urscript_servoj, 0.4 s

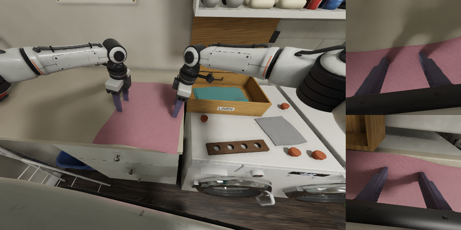R joints 98 1 -107 60 114 -69 -38, 530 72 76, -1 23 -97, -100 -5 0, 70. L joints 96 47 -101 87 85 -92 -48, 517 342 76, -1 23 -97, 100 5 0, 70. Torso joints 366. Base. Camera 145 14 482, 64 12 -76, 18 -98 0
servoj([1.7086, 0.0094, -1.8679, 1.0549, 1.9848, -1.2014, -0.6583]) # right
rq_move(116) # right
servoj([1.6785, 0.8212, -1.7714, 1.5105, 1.4795, -1.6050, -0.8407]) # left
rq_move(116) # left
set_torso([0.366])
set_base([0.000, 0.000, 0.0000])

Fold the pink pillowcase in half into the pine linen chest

servoj([1.7018, 0.0078, -1.8723, 1.0512, 1.9788, -1.2003, -0.6658]) # right
rq_move(136) # right
servoj([1.6744, 0.8249, -1.7736, 1.5092, 1.4765, -1.5995, -0.8444]) # left
rq_move(136) # left
set_base([0.000, 0.000, 0.0002])
